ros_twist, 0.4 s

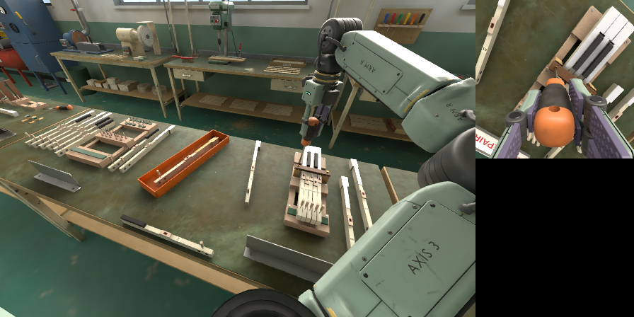R 772 -23 241, 0 0 -100, 61 -79 0, 31. Base. Camera 234 29 539, 71 26 -65, 34 -94 0

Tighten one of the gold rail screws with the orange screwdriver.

twist: {linear: {x: 0.002, y: 0.006, z: 0.000}, angular: {x: 0.00, y: -0.01, z: -2.20}}
gripper: {position: 0.021}
cmd_vel: {linear: {x: 0.000, y: 0.000}, angular: {z: 0.000}}
